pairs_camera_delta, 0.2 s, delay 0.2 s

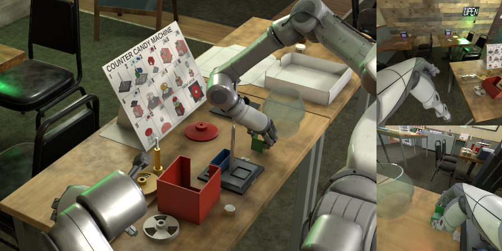R 229 36 1871, 19 57 80, 85 31 -42, 35, tips 14 25 134, 25 75 135, 6 76 135, -11 76 131. L -151 161 1049, 22 44 87, 91 22 -34, 104, tips 9 10 133, 25 -112 135, 6 -113 135, -11 -113 131. Base. Camera 1092, 0 -84 -54

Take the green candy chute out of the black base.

R: position x=-1 y=+10 z=+6 grip=-15 thumb thumb_x=-1 thumb_y=+22 thumb_z=-6 index index_x=-1 index_y=-13 index_z=-3 middle middle_x=+0 middle_y=-7 middle_z=-2 ring ring_x=+0 ring_y=-2 ring_z=+0 | L: position x=+0 y=+0 z=+0 thumb thumb_x=+0 thumb_y=+0 thumb_z=+0 middle middle_x=+0 middle_y=+0 middle_z=+0 | base forward=+0 left=+0 turn_left=+0.0
